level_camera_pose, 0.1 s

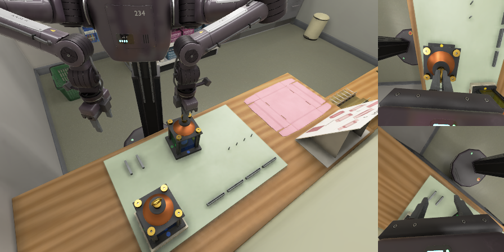R -287 581 471, 0 100 0, 23 0 97, 65. L 17 597 528, 0 100 0, 43 0 -90, 5. Base. Camera 818, 4 78 62, 100 -6 0
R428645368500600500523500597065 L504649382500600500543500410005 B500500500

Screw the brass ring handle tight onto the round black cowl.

L504649382499600500541500409024
